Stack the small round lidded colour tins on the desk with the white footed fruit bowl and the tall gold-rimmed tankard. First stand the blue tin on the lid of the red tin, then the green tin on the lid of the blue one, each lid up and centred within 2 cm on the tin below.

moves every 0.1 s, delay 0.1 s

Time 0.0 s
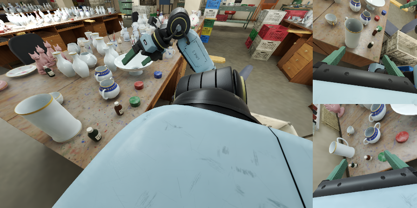C545 R474552359425565513549542577110e564572344 L390543266525566571596489476110e397548168

hold
R503503507500501499500
R507509517501502498500
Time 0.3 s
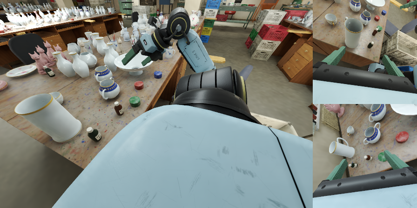C545 R474552359425565513549541577110e564572344 L390543266525566571596489476110e397548168

R512515529502504497500
R517520539502506495500
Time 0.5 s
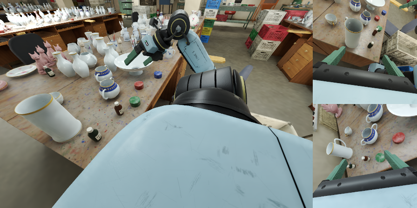C545 R476555364427566515552540576110e565572343 L390543266525566571596489476110e397548168

R520522545503507493500
R520523547503508493500
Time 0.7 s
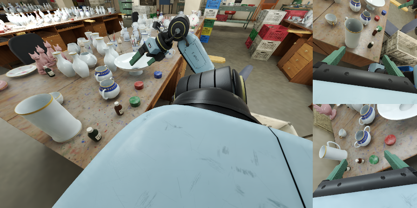C545 R480559373430569520557536574110e566574341 L390543266525566571596489476110e397548168

R520524547503509493500
R520525546504510492500
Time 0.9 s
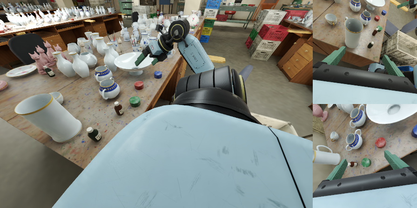C545 R484564384435572525563532571110e567574340 L390543266525566571596489476110e397548168

R520524546504510491500e505492502
R519523546505510491500e504490504
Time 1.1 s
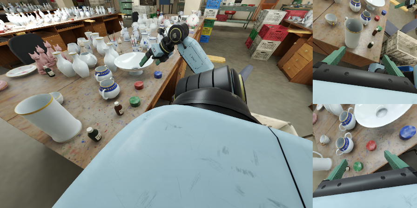C545 R489570394442575532570526567110e567574340 L390543266525566571596489476110e397548168

R518525546505510492500
R518526546504510492500
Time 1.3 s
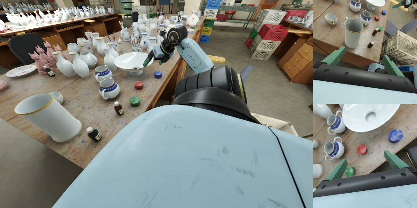C545 R493575404449577538576519563110e568571341 L390543266525566571596489476110e397548168

R518526546504509492500
R517527545504509492500
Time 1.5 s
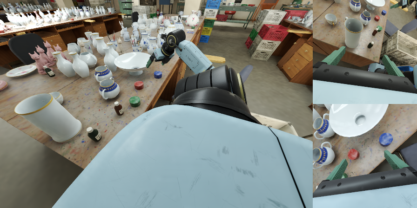C545 R497581414457579543581512558110e568570342 L390543266525566571596489476110e397548168

R515529544504509493500
R512531542504508494500
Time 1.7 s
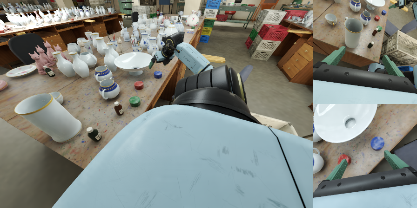C545 R500587423464580548585506553110e567568344 L390543266525566571596489476110e397548168

R507530535503505496500
R502526525502503498500
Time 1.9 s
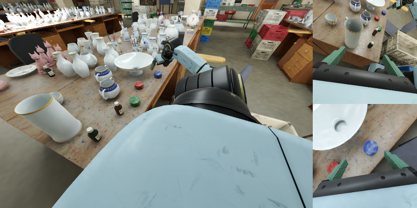C545 R503594432470581551588502548110e565567347 L390543266525566571596489476110e397548168

R500516514
R499506506
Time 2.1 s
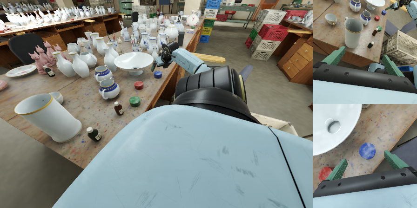C545 R503600436472580552588500547110e562566348 L390543266525566571596489476110e397548168

hold
hold
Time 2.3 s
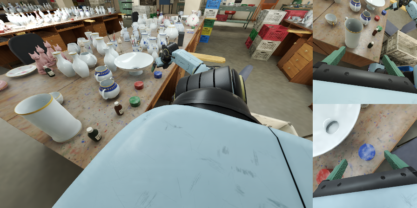C545 R503600437472580553588500547110e562566349 L390543266525566571596489476110e397548168

hold
R499502501
R498513508
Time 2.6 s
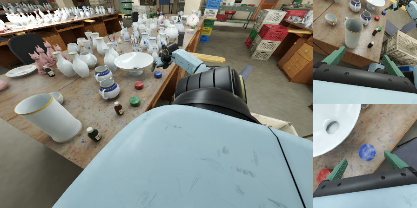C545 R503600437472580553588500547110e562566349 L390543266525566571596489476110e397548168

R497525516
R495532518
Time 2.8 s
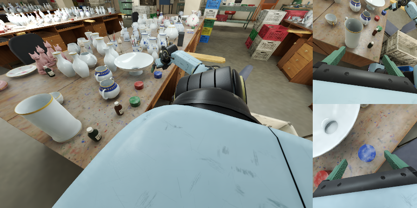C545 R502604440472580553588500547110e561566350 L390543266525566571596489476110e397548168

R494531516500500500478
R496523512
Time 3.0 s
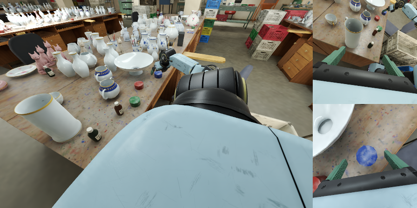C545 R501611443472580553588500547110e558565352 L390543266525566571596489476110e397548168

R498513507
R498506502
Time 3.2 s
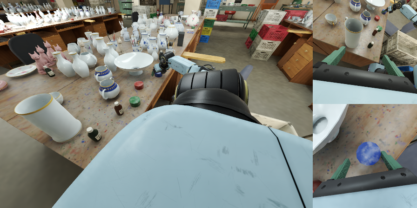C545 R501616446472580553588500547088e554566353 L390543266525566571596489476110e397548168

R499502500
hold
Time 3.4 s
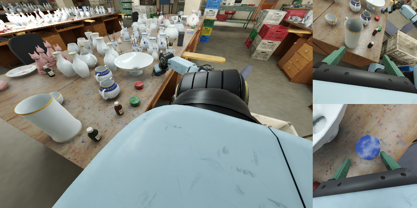C545 R500617446472580553588500547088e553566354 L390543266525566571596489476110e397548168

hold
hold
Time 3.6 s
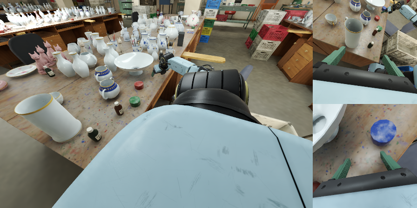C545 R500617446472580553588500547088e553566353 L390543266525566571596489476110e397548168

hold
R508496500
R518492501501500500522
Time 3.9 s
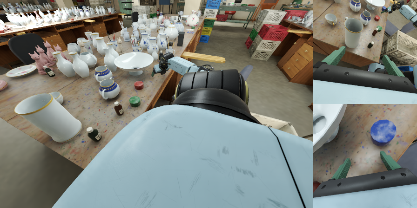C545 R501617446472580553588500547088e553566353 L390543266525566571596489476110e397548168

R524485507504502502500
R525478515507504503500
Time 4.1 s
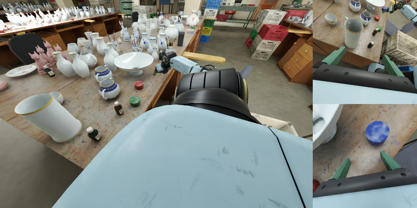C545 R505614446472579554588500547095e556566352 L390543266526566571596489476110e397548168

R517475524509505504500
R506476530509505504500
